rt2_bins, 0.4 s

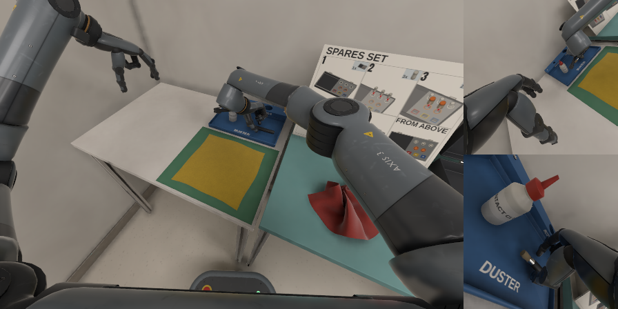R 700 -94 773, -15 -44 -89, 87 -48 9, 19, tips 17 22 124, 26 71 124, 6 44 75, -13 40 67. L 627 303 1001, 0 0 -100, -79 62 0, 87, tips 17 5 124, 28 -99 124, 6 -99 125, -13 -40 67. Base. Head 2 50. Camera 127 3 1255, 64 2 -77, 3 -100 0

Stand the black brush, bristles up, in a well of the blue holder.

0 127 128 127 128 128 128 220 127 132 128 128 126 128 128 128 128 128 128 128 128 128 128 128 128 128 22 128 128 128 128 128 128 128 128 128 128 128 128 128 128 128 128 128
